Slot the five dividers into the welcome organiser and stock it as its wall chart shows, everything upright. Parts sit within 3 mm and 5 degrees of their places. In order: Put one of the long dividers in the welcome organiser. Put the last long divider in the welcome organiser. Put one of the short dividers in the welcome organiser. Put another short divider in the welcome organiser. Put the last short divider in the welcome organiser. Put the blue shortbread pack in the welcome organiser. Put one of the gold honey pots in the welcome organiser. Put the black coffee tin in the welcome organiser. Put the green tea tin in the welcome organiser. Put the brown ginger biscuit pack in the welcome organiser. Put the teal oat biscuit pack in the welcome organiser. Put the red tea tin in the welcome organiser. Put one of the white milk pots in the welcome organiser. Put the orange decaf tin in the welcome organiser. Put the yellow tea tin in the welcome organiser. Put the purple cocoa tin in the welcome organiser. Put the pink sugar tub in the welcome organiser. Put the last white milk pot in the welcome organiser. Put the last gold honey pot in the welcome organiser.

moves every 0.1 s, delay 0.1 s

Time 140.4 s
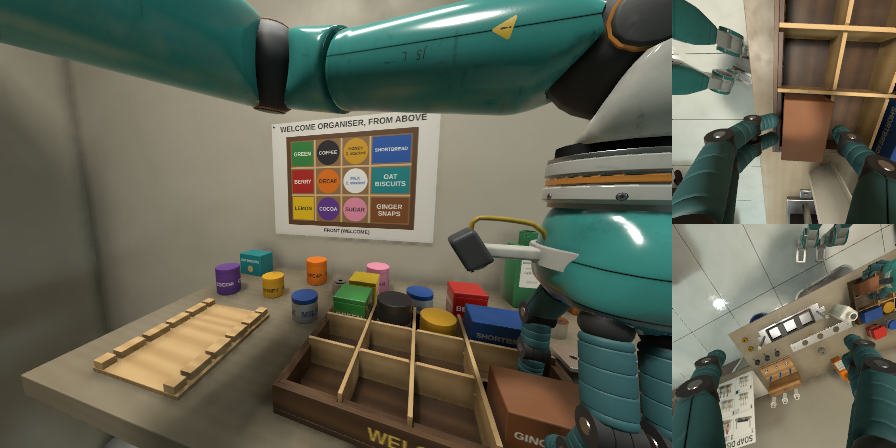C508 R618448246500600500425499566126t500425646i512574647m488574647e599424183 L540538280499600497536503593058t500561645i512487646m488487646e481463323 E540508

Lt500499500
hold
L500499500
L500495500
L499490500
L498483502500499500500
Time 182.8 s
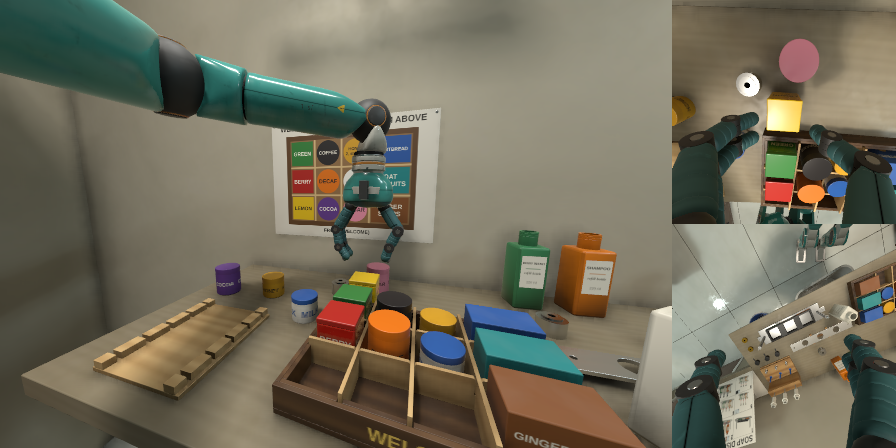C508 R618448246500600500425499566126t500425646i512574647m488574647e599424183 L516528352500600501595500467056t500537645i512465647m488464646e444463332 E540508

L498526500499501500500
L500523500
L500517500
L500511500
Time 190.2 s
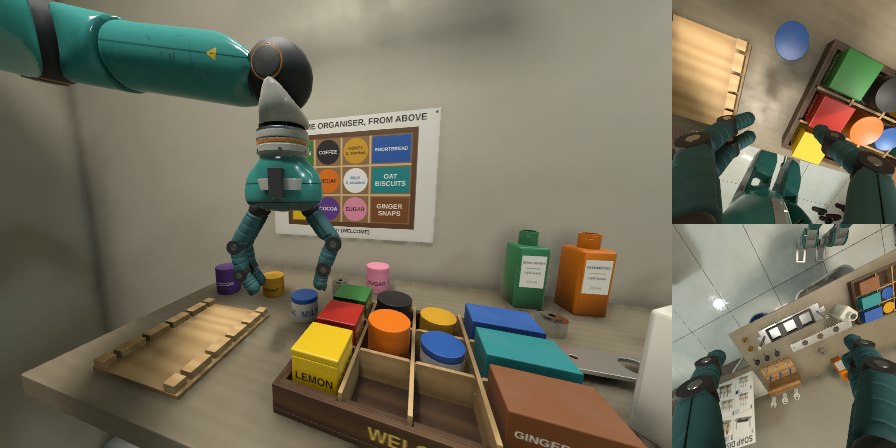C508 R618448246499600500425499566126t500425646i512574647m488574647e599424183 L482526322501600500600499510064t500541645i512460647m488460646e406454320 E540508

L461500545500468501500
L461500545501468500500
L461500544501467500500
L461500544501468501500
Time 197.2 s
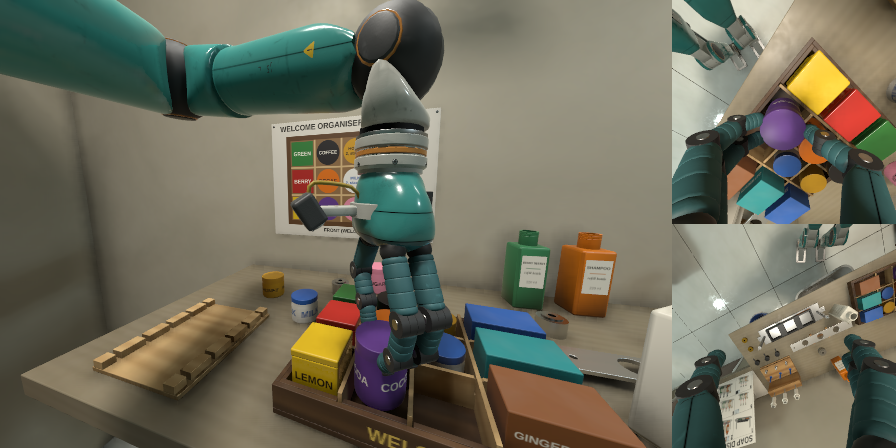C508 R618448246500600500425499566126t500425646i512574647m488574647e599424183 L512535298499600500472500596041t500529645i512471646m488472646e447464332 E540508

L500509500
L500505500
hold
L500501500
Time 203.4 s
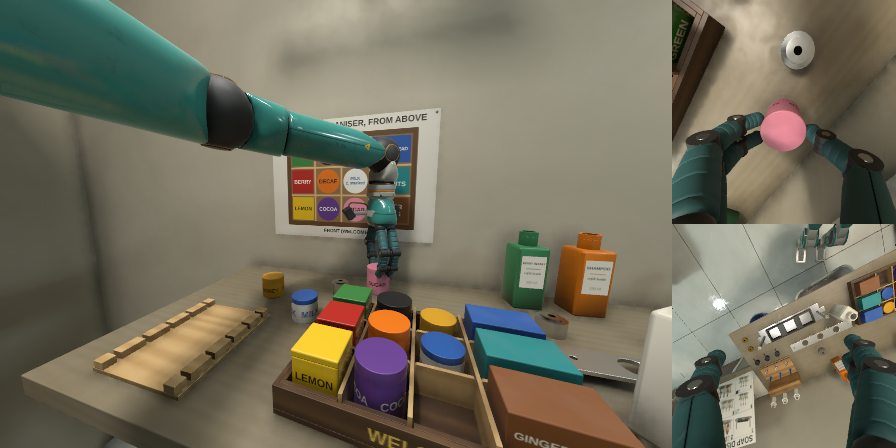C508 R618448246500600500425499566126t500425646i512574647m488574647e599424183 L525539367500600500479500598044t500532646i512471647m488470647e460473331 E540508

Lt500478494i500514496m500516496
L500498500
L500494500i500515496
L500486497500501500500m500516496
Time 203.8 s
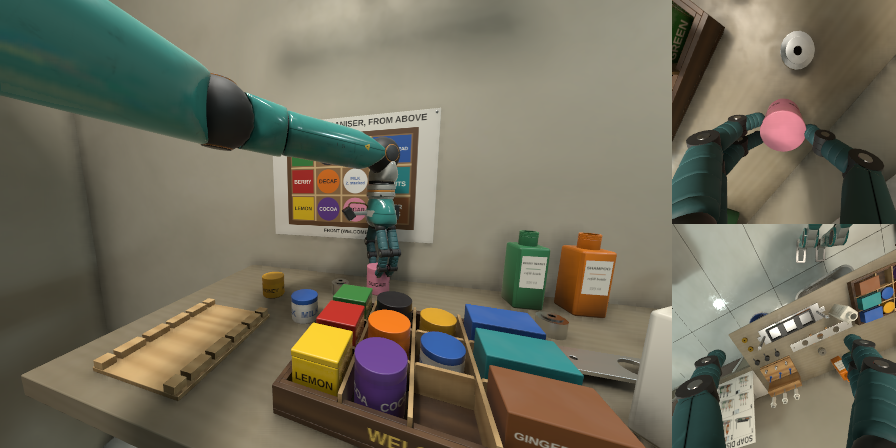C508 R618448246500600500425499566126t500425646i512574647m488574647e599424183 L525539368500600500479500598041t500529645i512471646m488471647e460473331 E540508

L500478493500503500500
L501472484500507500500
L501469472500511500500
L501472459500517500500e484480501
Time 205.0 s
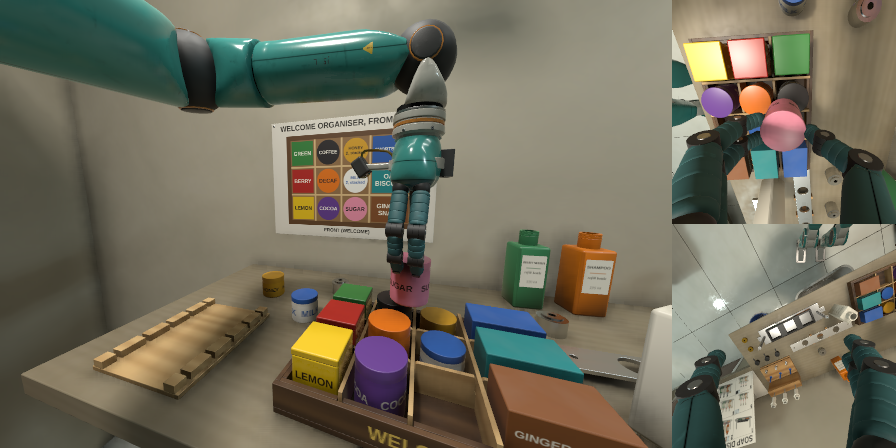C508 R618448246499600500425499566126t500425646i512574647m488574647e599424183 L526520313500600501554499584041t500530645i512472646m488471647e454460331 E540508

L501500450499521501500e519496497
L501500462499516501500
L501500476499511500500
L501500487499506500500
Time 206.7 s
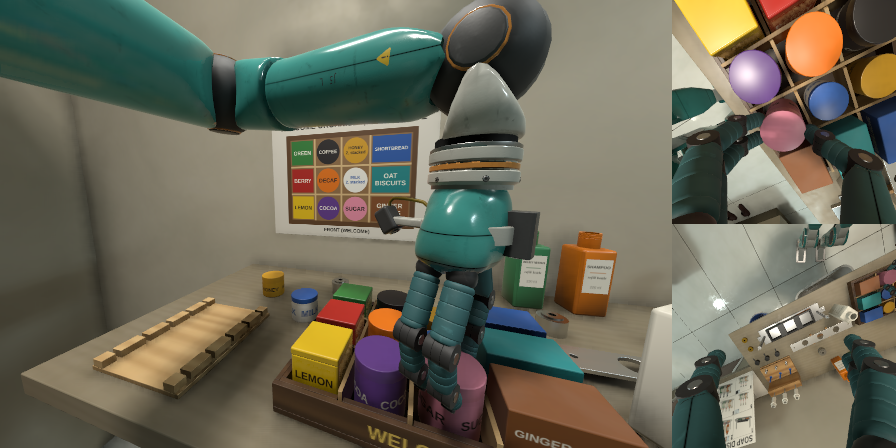C508 R618447246500600500425499566126t500425646i512574647m488574647e599424183 L526537292500600500578500563041t500530645i512472646m488471647e463469330 E540508

L500503500
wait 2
L499501500
L499500501
hold
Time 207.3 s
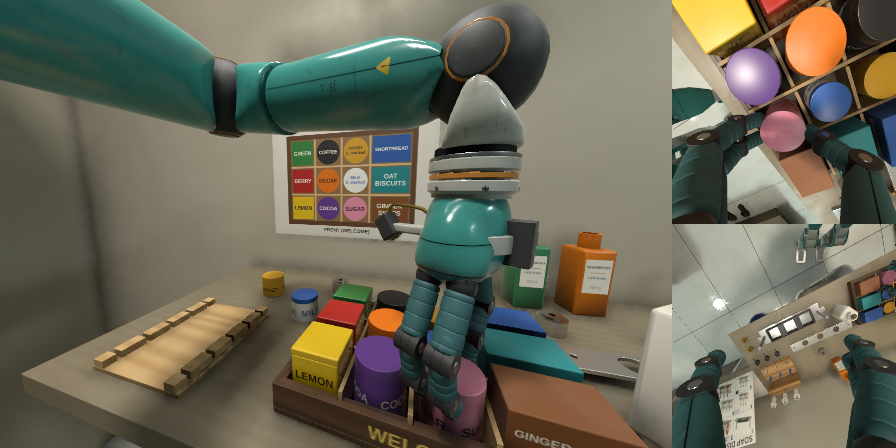C508 R619448246499600500425499566126t500425646i512574647m488574647e599424183 L526537292500600500578500563041t500530645i512472646m488471646e463469331 E540508

L499502501
hold
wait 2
L499500501500500500500
L499499501
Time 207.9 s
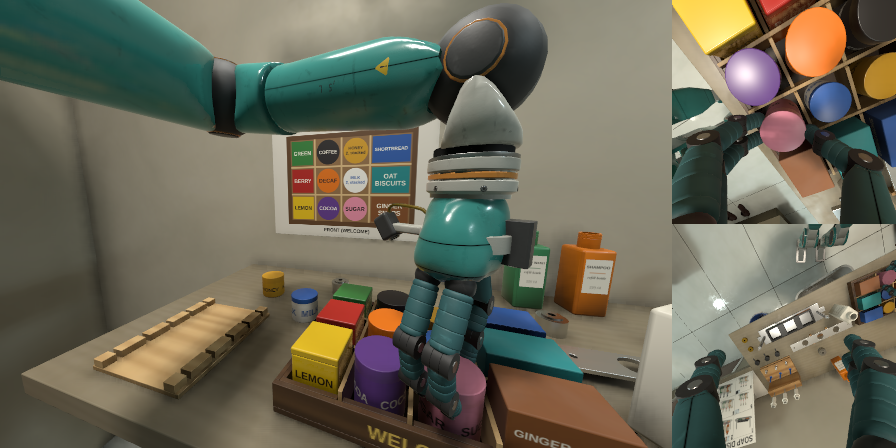C508 R618448246499600500425499566126t500425646i512574647m488574647e599424183 L526537292500600500578500563041t500530645i512472646m488471646e462469331 E540508

L499500501
L500501500
L500502500
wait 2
Lt500490497i500508498m500508498
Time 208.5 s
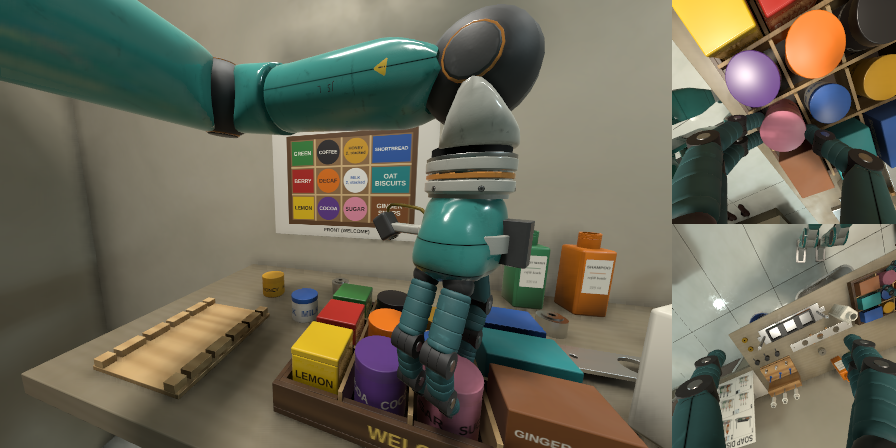C508 R618448246500600500425499566126t500425646i512574647m488574647e599424183 L526537292500600500578500563041t500530645i512472646m488471646e462469331 E540508

Lt500501500i500501500m500501500
Lt500502500i500499500m500499500
Lt500502500i500497500m500497500
Lt500503500i500496500m500496500
Lt500507500i500492500m500492500
Lt500507500
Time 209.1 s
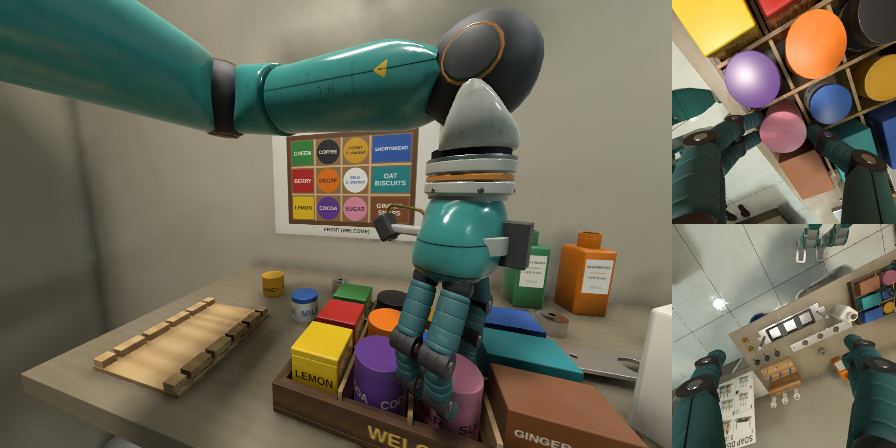C508 R618448246500600500425499566126t500425646i512574647m488574647e599424183 L526538292500600500578500563051t500534645i512467646m488467647e462469331 E540508

Lt500505500
Lm500498500
hold
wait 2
L500494500
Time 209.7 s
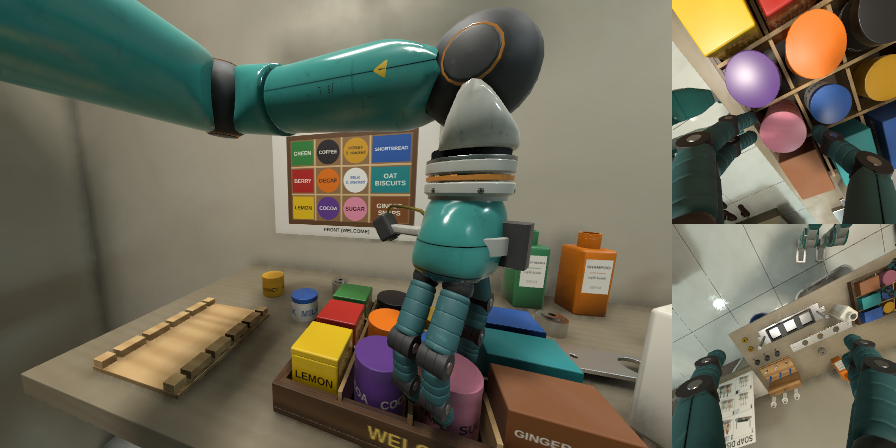C508 R618448246500600500425499566126t500425646i512574647m488574647e599424183 L526537292500600500578500563060t500539645i512462646m488462647e462469331 E540508

L500487500
L498482503
L495481507
L487487516500501500500
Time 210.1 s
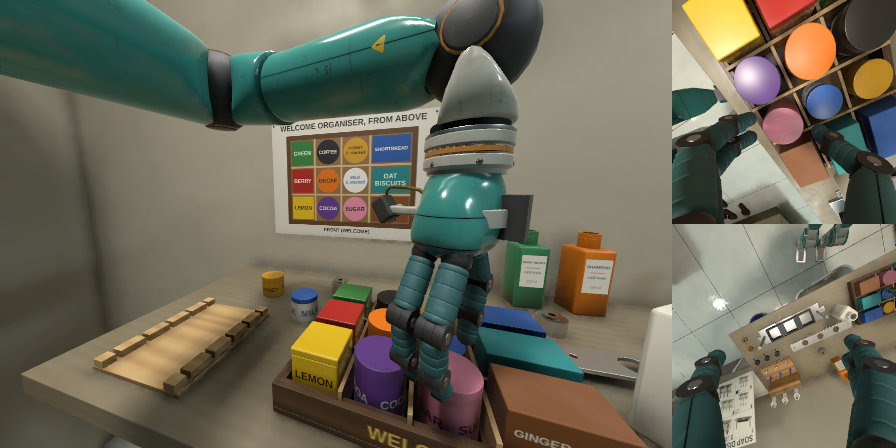C508 R618448246499600500425499566126t500425646i512574647m488574647e599424183 L525531294500600500578500563060t500539645i512462646m488462647e460465331 E540508

L479495526500502500500e468492503
L471500536500503500500
L465501544500503500500
L462503547499503500500
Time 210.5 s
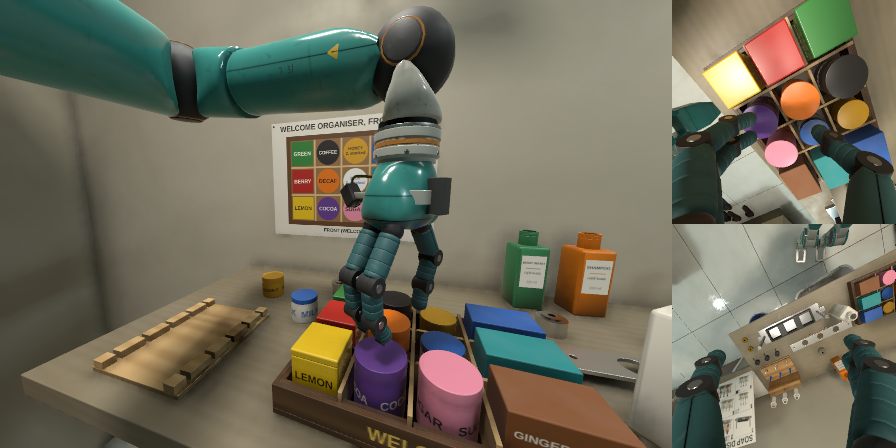C508 R618448246499600500425499566126t500425646i512574647m488574647e599424183 L514530308500600500580500560060t500539645i512462646m488462647e443463332 E540508

L461502549500503500500
L461502549500503501500
L462502547500503501500
L467503541500503500500
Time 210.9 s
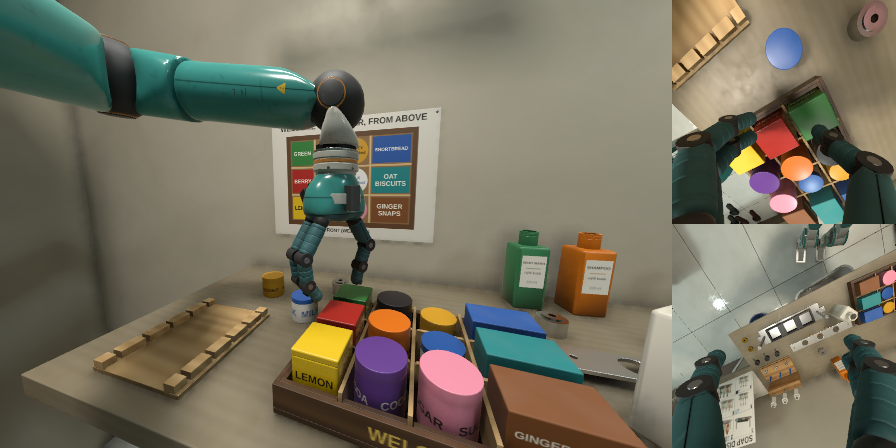C508 R618448246499600500425499566126t500425646i512574647m488574647e599424183 L497531329500600500583500556060t500539645i512462646m488462647e423462329 E540508

L473502535501503500500
L481501525e486494494
L488501515500501501500
L495500507
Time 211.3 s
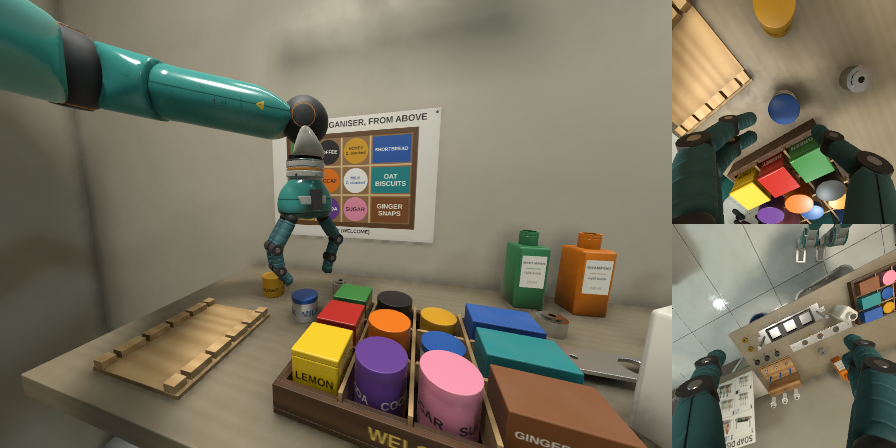C508 R618448246500600500425499566126t500425646i512574647m488574647e599424183 L489531341500600500584500554060t500539645i512462646m488462647e416461326 E540508

hold
L500500500
hold
L500502499
L500511499
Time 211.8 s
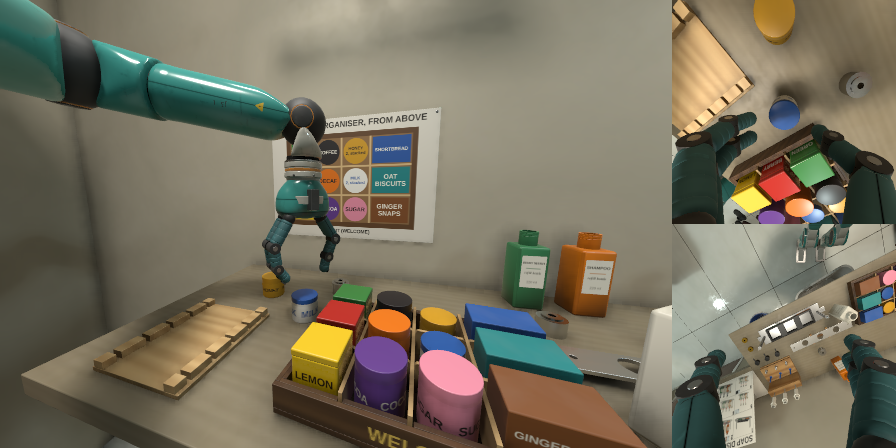C508 R618448246500600500425499566126t500425646i512574647m488574647e599424183 L488532341500600500584500554060t500539645i512462646m488462647e416461326 E540508

L499520500
L499523500
L500521500
L500516500
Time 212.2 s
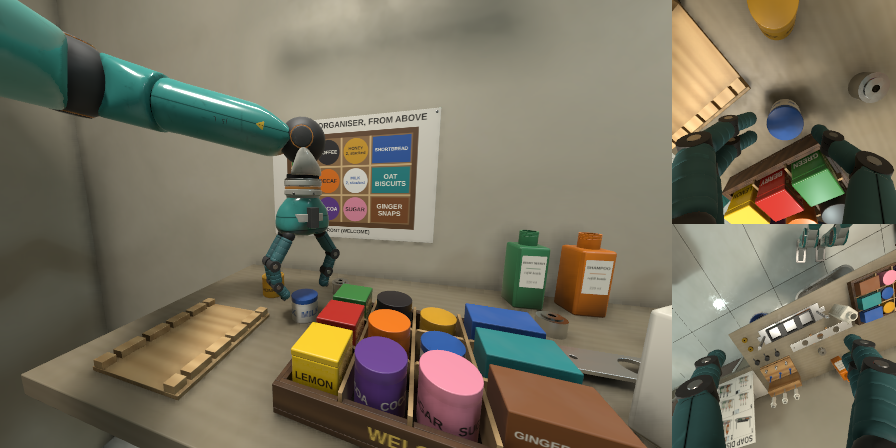C508 R618448246500600500425499566126t500425646i512574647m488574647e599424183 L488541341499600500584501554060t500539645i512462646m488462647e417464327 E540508

L500511500
L500506500
L500503500
L500502500
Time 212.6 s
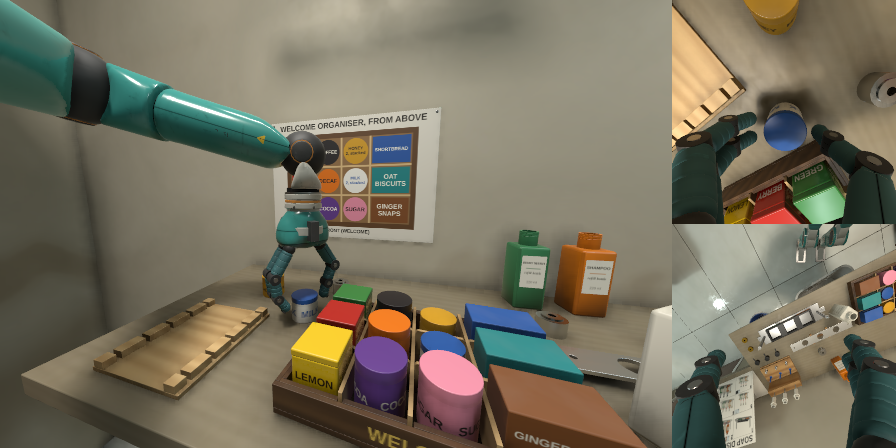C508 R618448246500600500425499566126t500425646i512574647m488574647e599424183 L488544341500600500584501554060t500539645i512462646m488462647e417466327 E540508

hold
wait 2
Lt500495500i500505500m500505500
hold
Lt500495500i500505500m500505500
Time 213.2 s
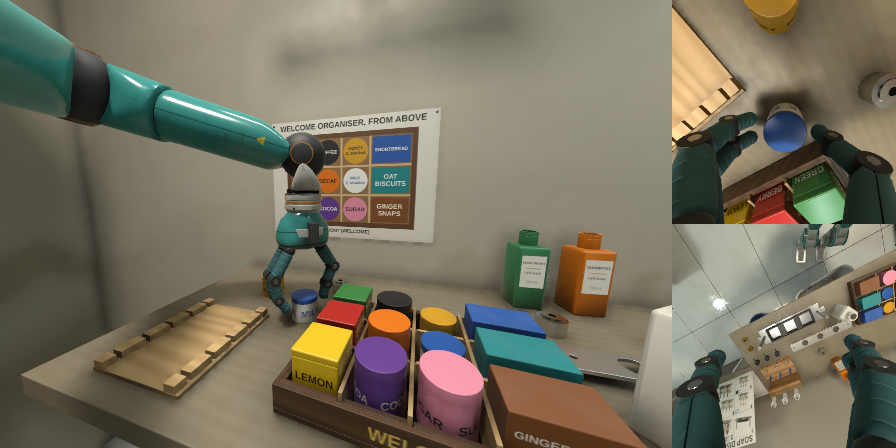C508 R618448246500600500425499566126t500425646i512574647m488574647e599424183 L488544341500600500584500554057t500537645i512464646m488464647e417466327 E540508

Lt500495500i500505500m500505500
Lt500495500i500505500m500505500
Lt500495500i500505500m500505500
Lt500495500i500505500m500505500
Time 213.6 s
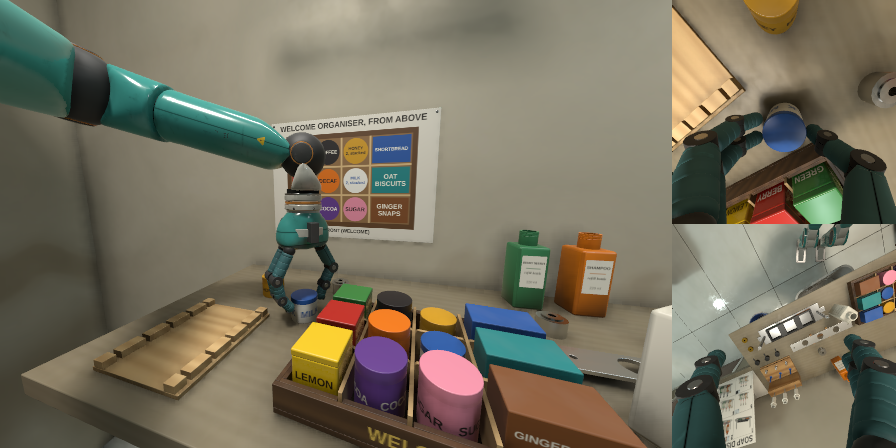C508 R618448246500600500425499566126t500425646i512574647m488574647e599424183 L488544341500600500584500554044t500531645i512470646m488470647e417466327 E540508

Lt500495500i500505500m500505500
Lt500501500i500500501m500505500
Lt500493498i500505499m500505499
Lt500486496i500511497m500510497
Lt500484496
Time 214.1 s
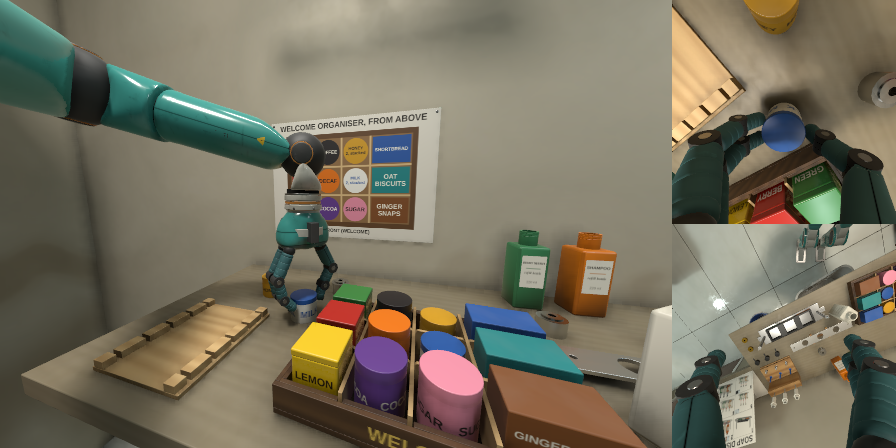C508 R618448246500600500425499566126t500425646i512574647m488574647e599424183 L488544341500600500584500554040t500529645i512472647m488473647e417466327 E540508

L500497500t500486496
L500491500t500486496i500510497m500510497
L502482499
L503471497
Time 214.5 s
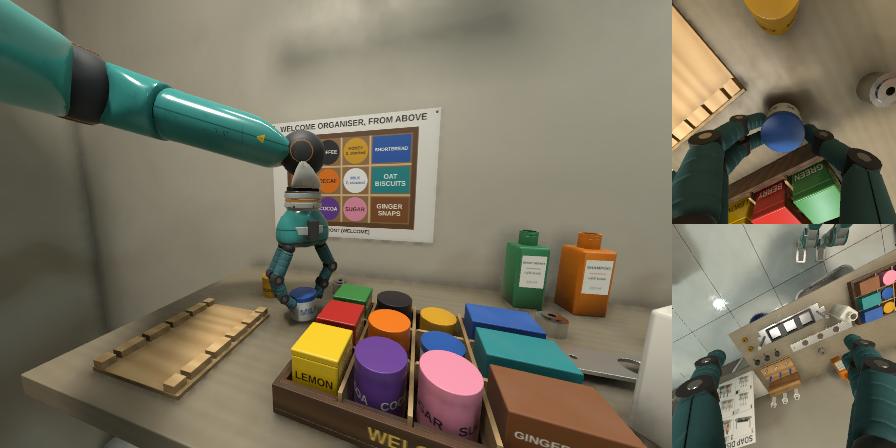C508 R618448246500600500425499566126t500425646i512574647m488574647e599424183 L488543341500600500584500554038t500528645i512473646m488474646e417465327 E540508

L509463493500501500500
L517461487500502500500
L527467479500503500500
L536477472500503500500e531494508
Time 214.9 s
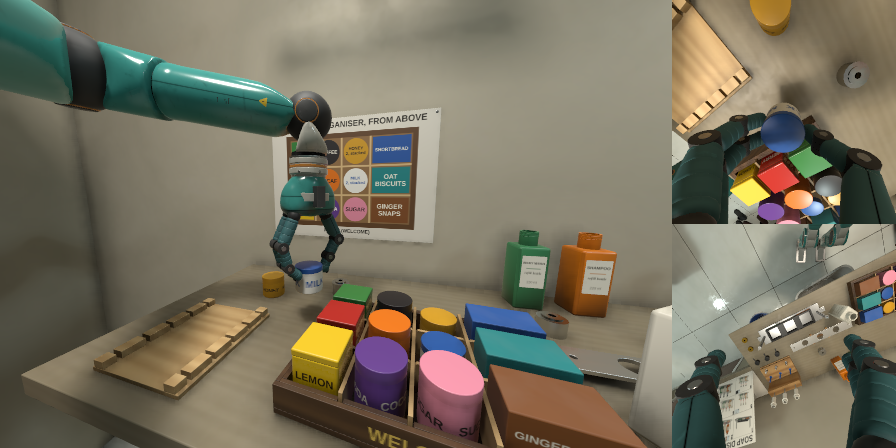C508 R618448246500600500425499566126t500425646i512574647m488574647e599424183 L493526337500600500585500552037t500528645i512473646m488474646e421460328 E540508

L543488467500504500500e540497510
L546496464500505500500e546501509
L546503463499505500500e550506507
L547503464500504500500e551505504
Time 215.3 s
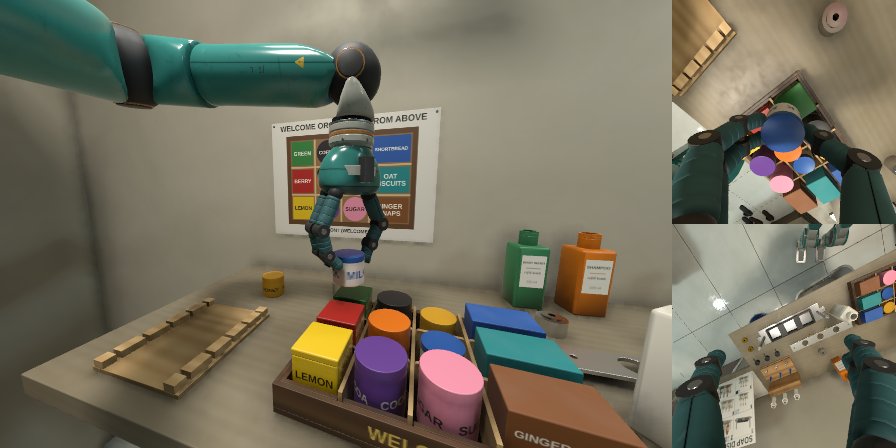C508 R619448246500600500425500566126t500425646i512574647m488574647e599424183 L511522322500600500589500546037t500528645i512473646m488474646e440460331 E540508

L542507467500503500500e549506501
L536506472500503499500
L527504479500503499500
L517504486
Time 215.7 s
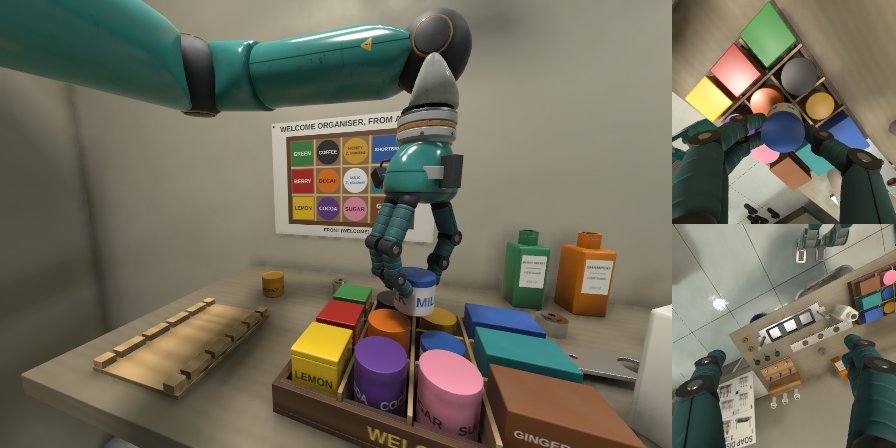C508 R618448246500600500425499566126t500425646i512574647m488574647e599424183 L528524309500600500591500542037t500528645i512473646m488474646e458463331 E540508

L509502493500501500500
L503501497
hold
hold
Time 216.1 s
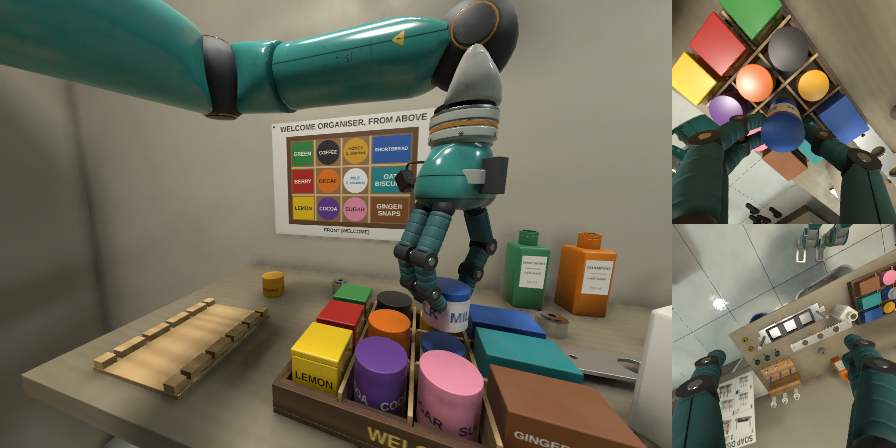C508 R618448246500600500425499566126t500425646i512574647m488574647e599424183 L531525306500600500591500541037t500528645i512473646m488474646e461463330 E540508

hold
L500506500
L501512500499500500500
L500514500
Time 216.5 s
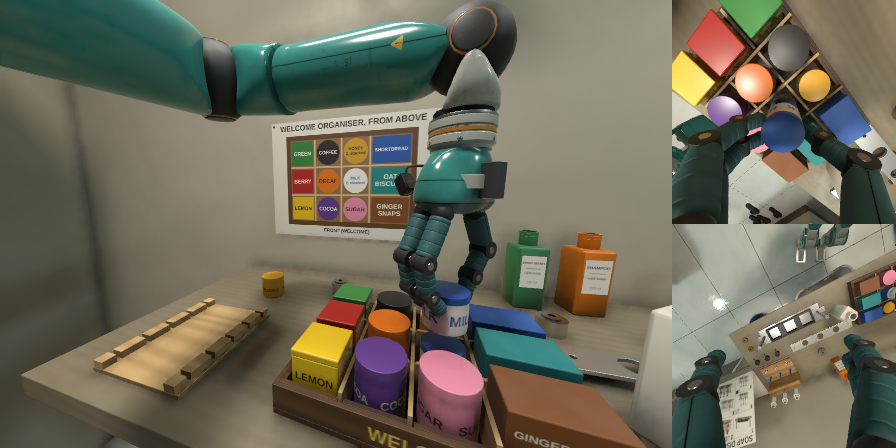C508 R618448246500600500425499566126t500425646i512574647m488574647e599424183 L531528306500600500591501541037t500528645i512473646m488474646e461465330 E540508

L500512501
L500509500
L500505500
L500502500
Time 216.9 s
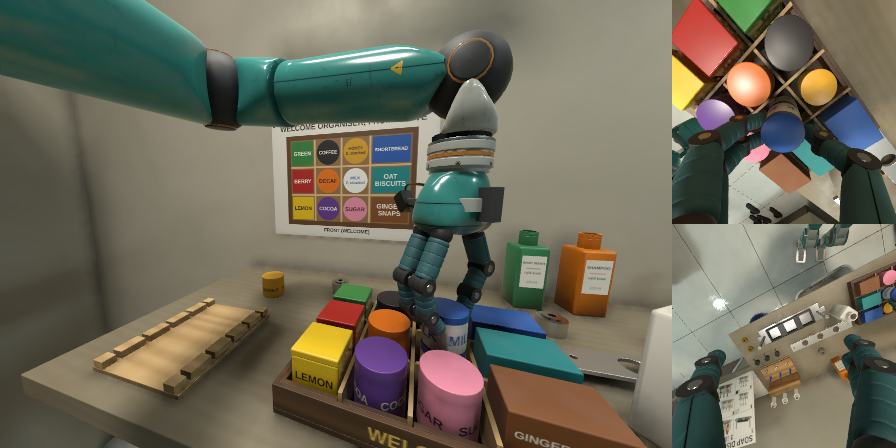C508 R618448246500600500425499566126t500425646i512574647m488574647e599424183 L532532306500600499591501541037t500528645i512473646m488474646e461467331 E540508

hold
Lt500485495i500510498m500511497
Lt500483495i500512498m500513497
Lt500486496i500510498m500510498
Lt500496499i500503499m500503499
Lt500501500i500499500m500499500
Lt500503500i500498500m500498500
Lt500503500i500497500m500497500
L500501500t500504500i500496500m500496500
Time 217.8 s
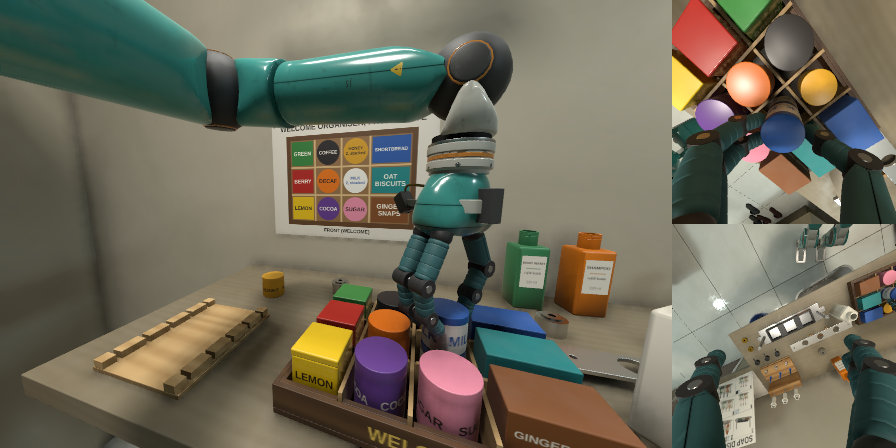C508 R618448246499600500425499566126t500425646i512574647m488574647e599424183 L532532306500600499591501541041t500530645i512472646m488472646e461467331 E540508

Lt500509500i500491500m500491500
hold
hold
hold
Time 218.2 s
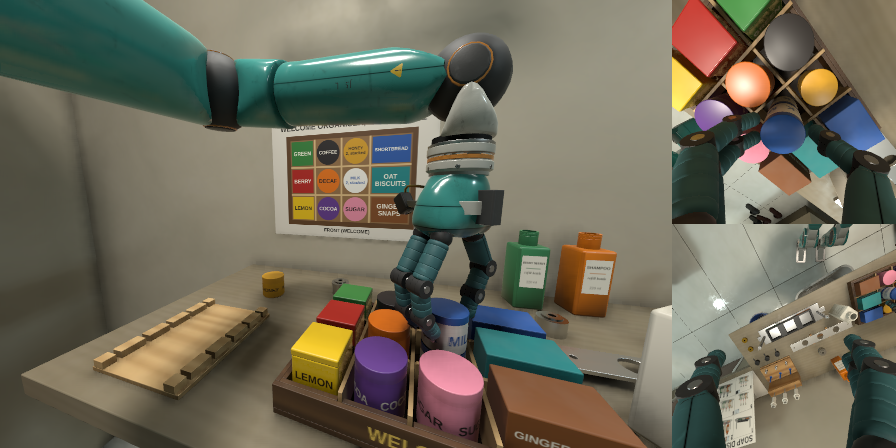C508 R618448246500600500425499566126t500425646i512574647m488574647e599424183 L532532306500600499591501541055t500537645i512465646m488465646e461467331 E540508

hold
hold
L500494500
L499487501
L496479504
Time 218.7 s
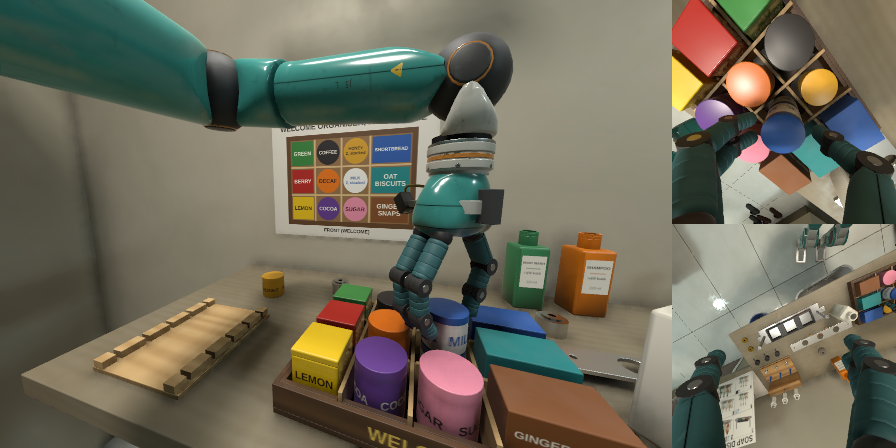C508 R618448246500600500425499566126t500425646i512574647m488574647e599424183 L531530306500600499591501541060t500539645i512462646m488463646e461466331 E540508

L491474509
L482479516
L473487524
L464497532500501500500
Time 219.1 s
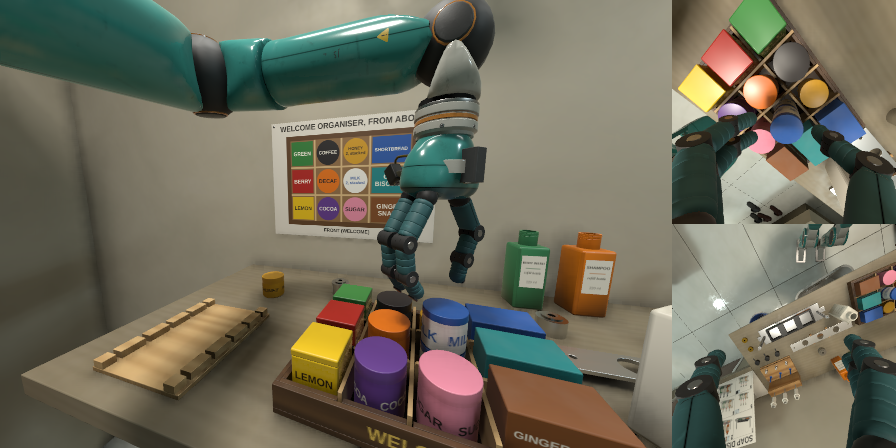C508 R618448246499600500425499566126t500425646i512574647m488574647e599424183 L527522310500600500591500541060t500539645i512462646m488463646e455462331 E540508

L459502537e452496500
L456506539e452497497
L456508539e454499494
L456509540e457500492
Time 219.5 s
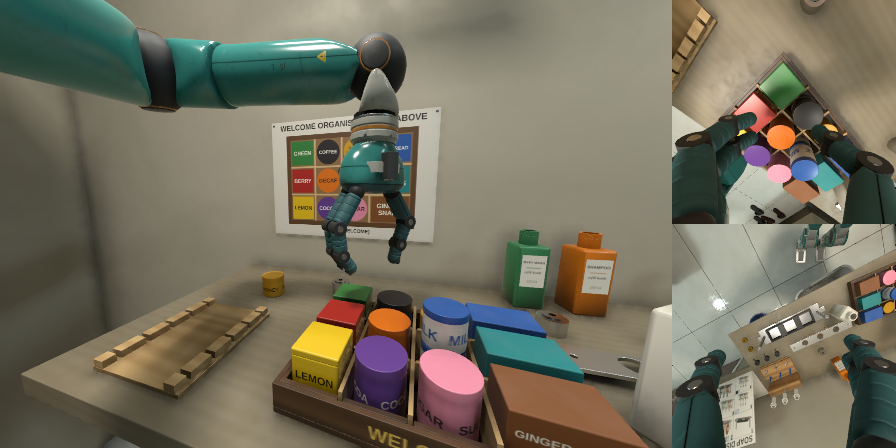C508 R618448246499600500425499566126t500425646i512574647m488574647e599424183 L509522327500600499592500540060t500539645i512462646m488463646e431460330 E540508

L456509540500501500500e461499490
L456510540
L456508540
L456510539
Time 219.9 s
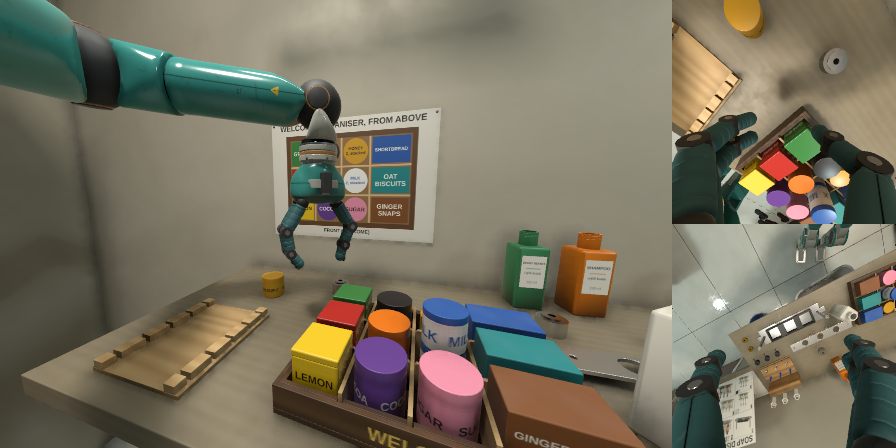C508 R618448246500600501425499566126t500425646i512574647m488574647e599424183 L490526344501600499592500539060t500539645i512462646m488463646e416460326 E540508

L458509538
L463508533501501500500
L470508527
L479506519
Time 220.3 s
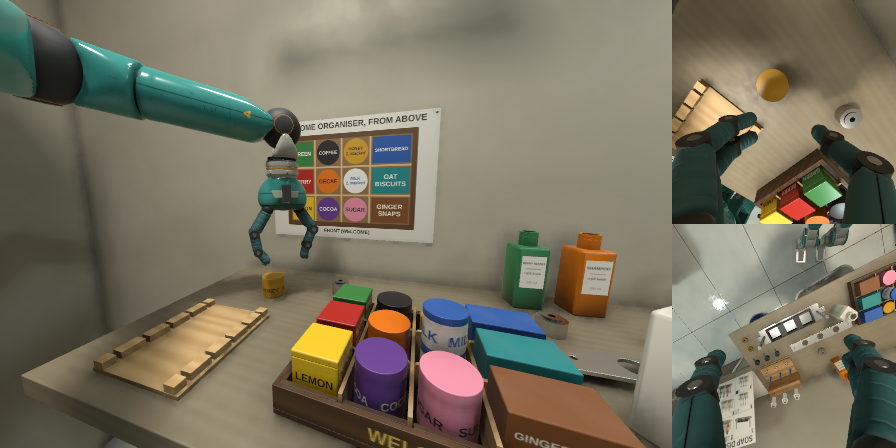C508 R618448246499600500425499566126t500425646i512574647m488574647e599424183 L473530360501600500592500538060t500539645i512462646m488463646e408461323 E540508

L487504512
L494501506
hold
hold
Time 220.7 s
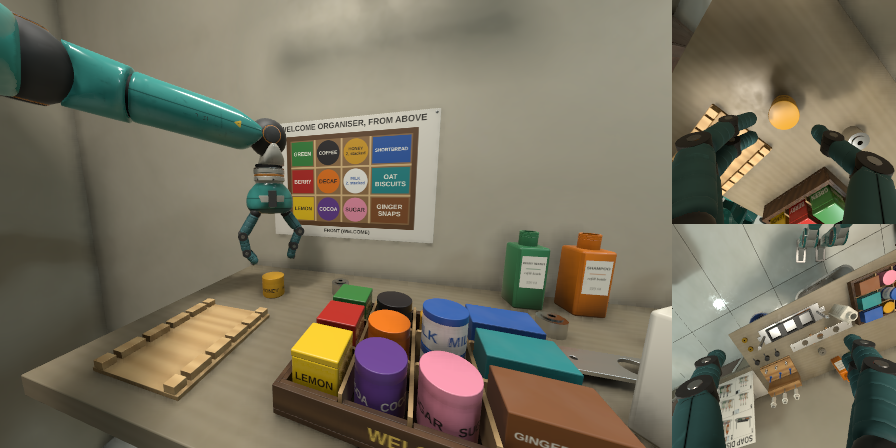C508 R618448246500600500425499566126t500425646i512574647m488574647e599424183 L468532364501600500592499538060t500539645i512462646m488463646e407461322 E540508

hold
hold
hold
L501500500
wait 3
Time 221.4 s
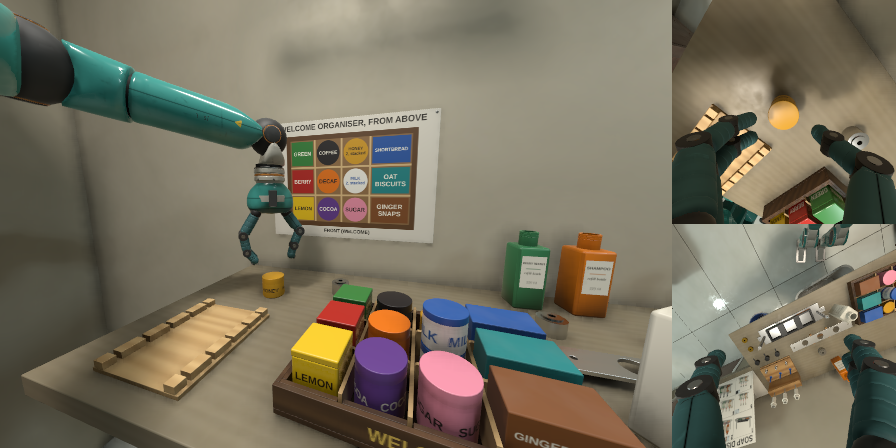C508 R618448246500600500425499566126t500425646i512574647m488574647e599424183 L468532364500600500592500538060t500539645i512462646m488463646e407461322 E540508

L500511499
L499521499
L499525500
L500520501
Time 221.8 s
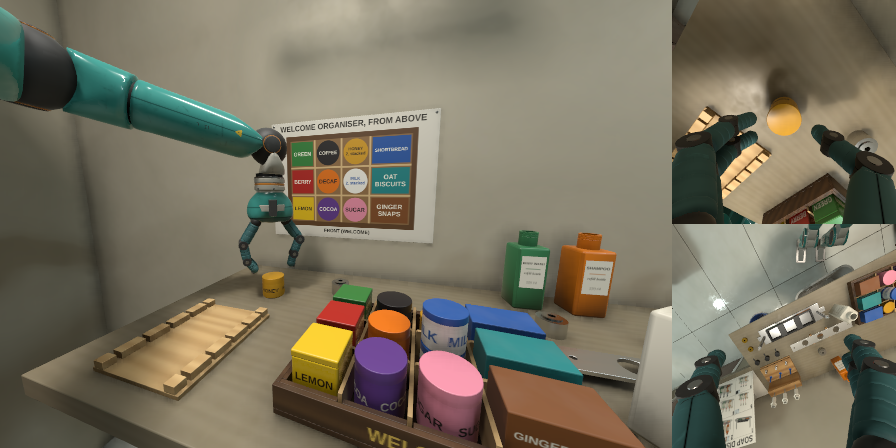C508 R618448246499600500425499566126t500425646i512574647m488574647e599424183 L468539364500600500592500538060t500539645i512462646m488463646e408463323 E540508

L500516500
L500511500
L499506500
L499503500e502498501
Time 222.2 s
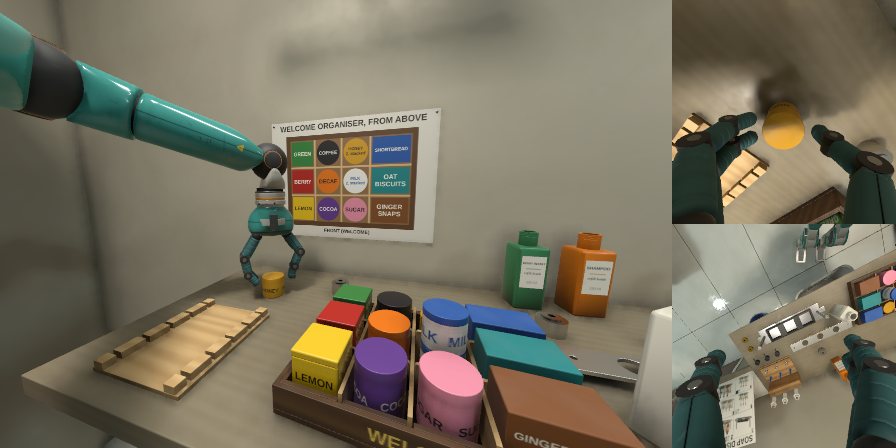C508 R618448246500600500425499566126t500425646i512574647m488574647e599424183 L468544364501600500592500538060t500539645i512462646m488463646e408465324 E540508

L500502500
hold
hold
hold
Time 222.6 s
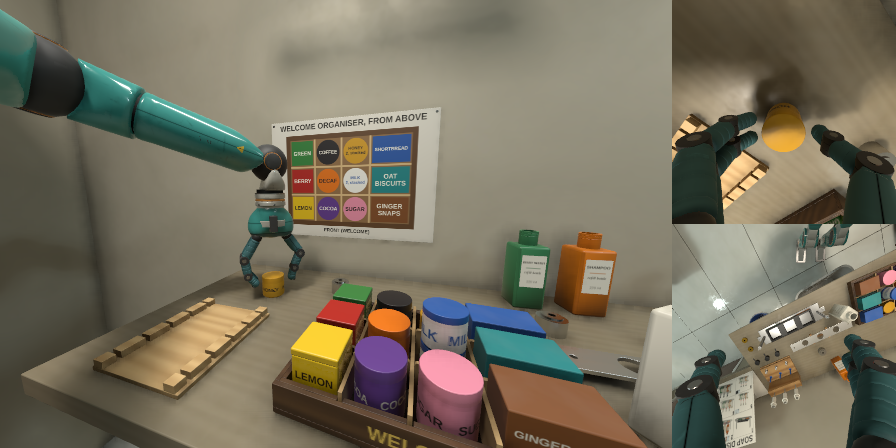C508 R618448246500600500425499566126t500425646i512574647m488574647e599424183 L468544364501600500592499538060t500539645i512462646m488463646e409464324 E540508

hold
hold
Lt500495500i500505500m500505500
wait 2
Lt500496500i500505500m500505500
Lt500496500i500505500
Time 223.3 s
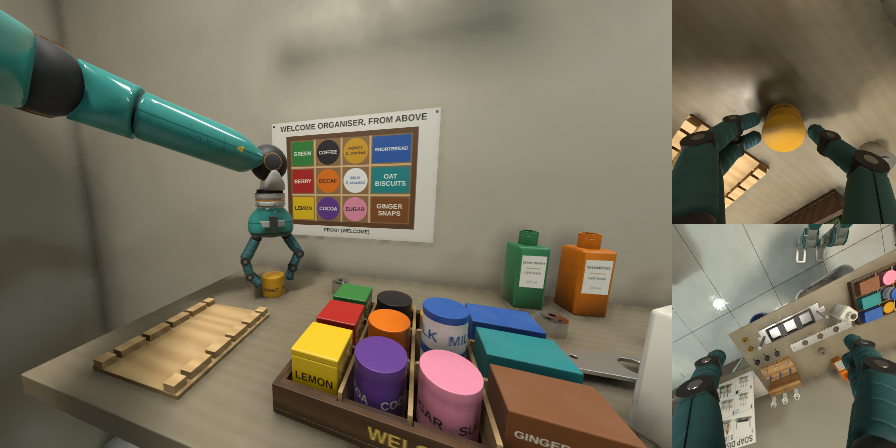C508 R618448246500600500425499566126t500425646i512574647m488574647e599424183 L468544364501600500592499538050t500534645i512467646m488468646e409464324 E540508

Lt500496500m500504500
Lt500496500i500505500m500504500
Lt500496500i500505500m500504500
Lt500496500m500504500
Lt500500501i500501500m500500501
Lt500493498i500505499m500505499
Lt500485496i500511497m500511497
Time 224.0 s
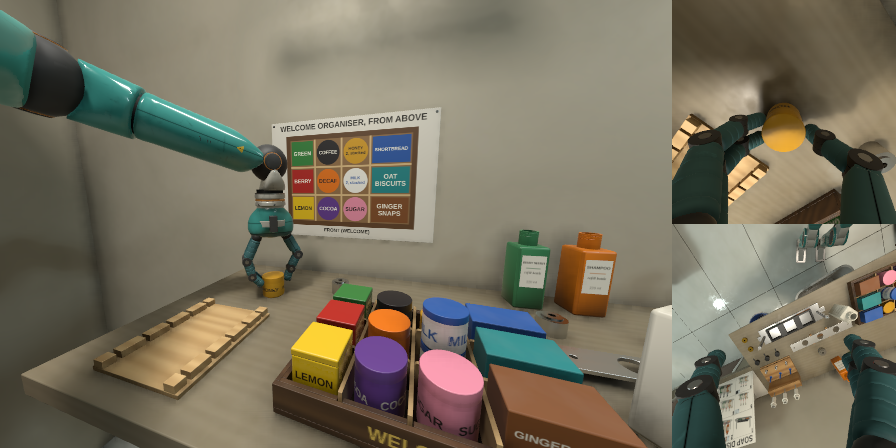C508 R618448246500600500425499566126t500425646i512574647m488574647e599424183 L468544364501600500592499538041t500530646i512472647m488472647e409464324 E540508

Lt500480493i500515495m500515495
Li500515496m500514496
L500498500t500481494i500516496m500515496
L500494500
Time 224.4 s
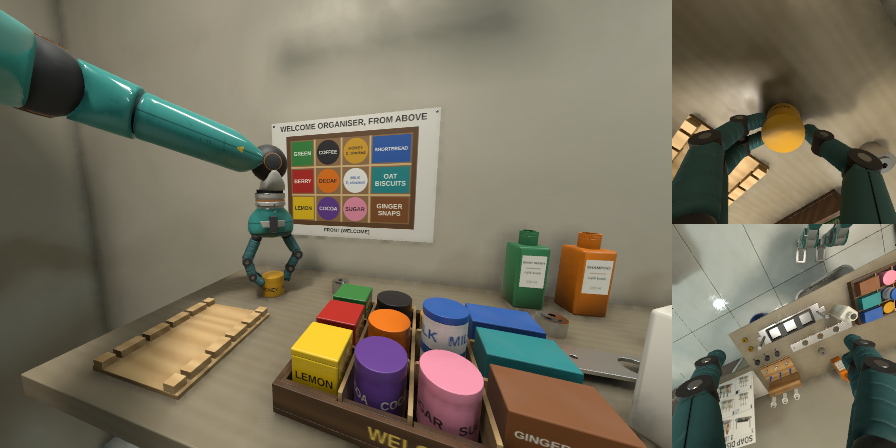C508 R618448246500600500425499566126t500425646i512574647m488574647e599424183 L468544364500600500592500538037t500528645i512474646m488474646e409464324 E540508

L503488498
L507482496
L516477490500501500500
L527476483
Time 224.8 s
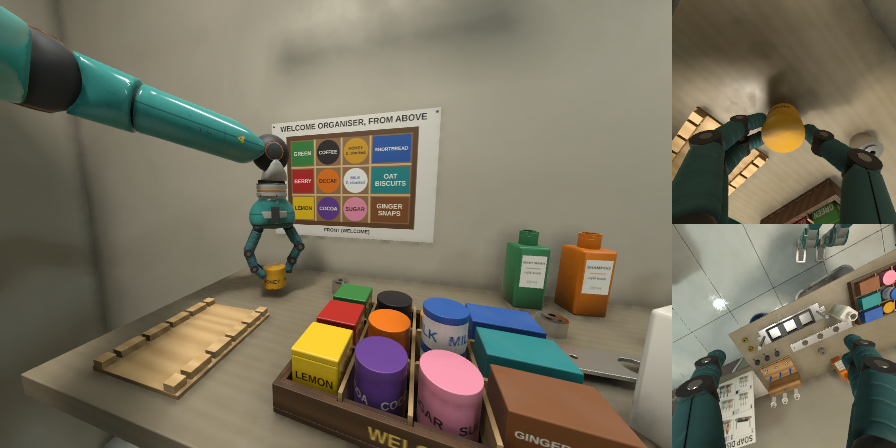C508 R618448246500600500425499566126t500425646i512574647m488574647e599424183 L472537362501600500593499538037t500528645i512474646m488474646e409462323 E540508

L539476475500502500500
L548476470500502500500
L554478466500502500500e533496512
L556483465500502500500
